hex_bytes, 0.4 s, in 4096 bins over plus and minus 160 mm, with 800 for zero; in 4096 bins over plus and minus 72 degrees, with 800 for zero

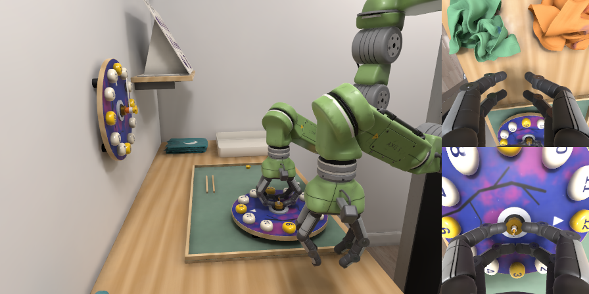R 155 418 787, 0 100 0, -100 0 -3, 20, tips 18 -19 131, 18 17 130, -18 7 127, -18 -8 127. L 185 340 456, 0 100 0, -99 0 12, 29, tips 19 23 147, 18 -23 146, -18 -23 146, -18 22 146. Base. Camera 463, -1 29 96, 100 2 0

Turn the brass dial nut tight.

80A82F7F98017FE694CB28007A380980087881A8008488028007BB802800800800800800800C4A800800800800800800800800800800800800800800800
